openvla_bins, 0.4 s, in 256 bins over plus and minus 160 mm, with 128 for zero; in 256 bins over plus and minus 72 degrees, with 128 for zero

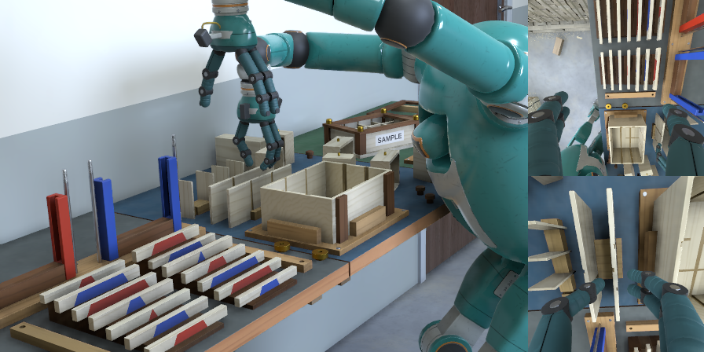R -13 -33 1887, 4 96 27, 80 12 -59, 30, tips 0 -24 146, 12 23 147, -12 23 147. L -47 -124 1454, 5 96 27, -75 -14 65, 126, tips 0 75 145, 12 -74 147, -12 -74 147. Base. Camera 598, -5 -96 -27

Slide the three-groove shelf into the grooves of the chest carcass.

129 151 135 128 128 128 25 128 133 128 128 122 128 128 122 128 128 128 128 128 128 128 255 128 128 128 128 128 128 128 128 128 128 128 128
